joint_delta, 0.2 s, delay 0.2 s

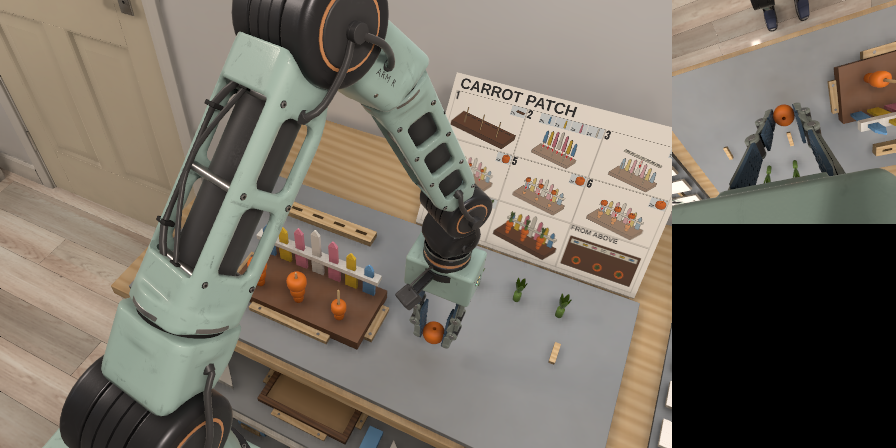R joints 7 38 -13 118 18 26 -34, 433 -132 97, 0 0 -100, 1 100 0, 33. Torso joints 440. Base. Camera -93 -262 912, 59 33 -73, 46 -89 -3

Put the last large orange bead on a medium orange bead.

R332432457546497531625494 B500500500
